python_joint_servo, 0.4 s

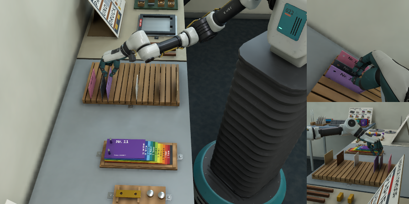R joints 9 34 83 3 -51 48, 510 -531 920, 23 -8 -97, 75 -63 23, 10, tips 15 34 125, 24 59 125, 6 59 125, -10 40 66, -22 39 59. Torso joints 438. Base. Camera 976 411 1853, -41 -54 -74, -79 61 0
arm.servo_j([0.152, 0.599, 1.447, 0.057, -0.887, 0.830])
arm.gripper.move(0.010)
arm.move_thumb(0.015, 0.034, 0.125)
arm.move_index(0.024, 0.059, 0.125)
arm.move_middle(0.006, 0.059, 0.125)
arm.move_ring(-0.010, 0.040, 0.066)
arm.move_little(-0.022, 0.039, 0.059)
torso.move(0.438)
base.move(0.000, 0.000, 0.000)

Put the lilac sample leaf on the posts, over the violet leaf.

arm.servo_j([0.156, 0.573, 1.393, 0.032, -0.837, 0.829])
arm.move_little(-0.021, 0.039, 0.059)
